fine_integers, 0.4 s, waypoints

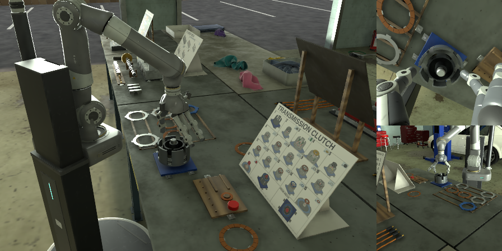R 240 -311 984, 1 0 -100, -7 -100 0, 107, tips 0 -67 176, 30 124 157, 0 63 178, -30 124 157. Base. Camera -611 -1086 1601, 69 57 -45, 64 -77 0
23963,-31063,98372,31356,-1106,86,10667,0,-6747,17601,3034,12434,15724,0,6250,17808,-3034,12429,15715,0,0,0

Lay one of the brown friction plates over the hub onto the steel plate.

30456,-25598,98826,31293,-960,-39,10118,0,-6410,17606,3034,12465,15696,0,5983,17810,-3034,12462,15685,6,0,0
